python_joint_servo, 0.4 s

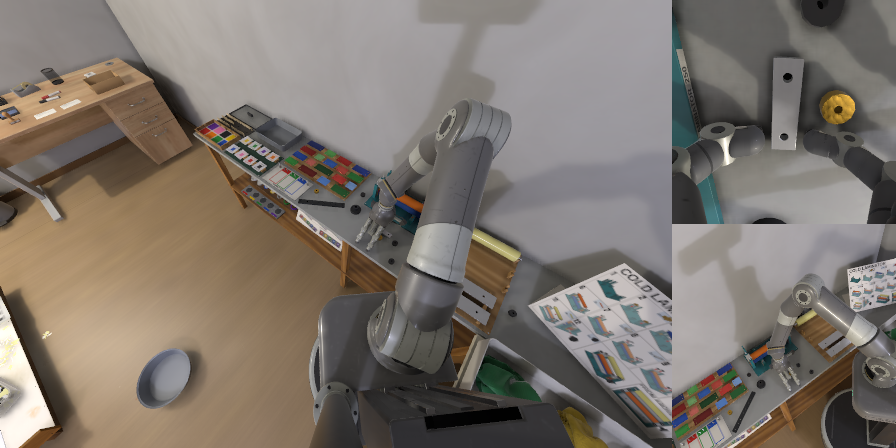R joints 26 53 17 110 -45 26 -119, 540 -96 1, 0 0 -100, -69 73 0, 32, tips 0 -29 158, 30 125 157, 0 27 160, -30 125 157. Torso joints 846. Base. Camera 10 151 896, 54 -4 -84, -8 -100 0
arm.servo_j([0.456, 0.927, 0.303, 1.922, -0.792, 0.458, -2.078])
arm.gripper.move(0.032)
arm.move_thumb(0.000, -0.029, 0.158)
arm.move_index(0.030, 0.125, 0.157)
arm.move_middle(0.000, 0.027, 0.160)
arm.move_ring(-0.030, 0.125, 0.157)
torso.move(0.846)
base.move(0.000, 0.000, 0.000)

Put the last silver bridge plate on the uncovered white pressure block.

arm.gripper.move(0.023)
arm.move_thumb(0.000, -0.025, 0.158)
arm.move_index(0.030, 0.125, 0.156)
arm.move_middle(0.000, 0.022, 0.160)
arm.move_ring(-0.030, 0.124, 0.157)
